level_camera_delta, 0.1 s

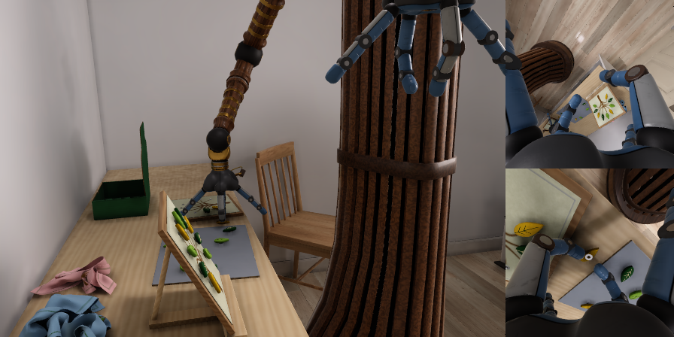R -123 524 1447, 0 100 -1, 4 -1 -100, 31, tips 0 -26 163, 146 0 157, 0 25 163, -146 0 157. L 267 37 691, 0 100 0, 12 0 -99, 57, tips 0 38 179, 146 0 157, 0 -39 179, -146 0 158. Base. Camera 545, -1 23 97, 100 3 0

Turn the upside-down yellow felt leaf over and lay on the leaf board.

R500511500500500500501t500500500i500500500m500500500r499500500 L500500500500500500501t500500501i500500500m500500500r500500500 B500500500
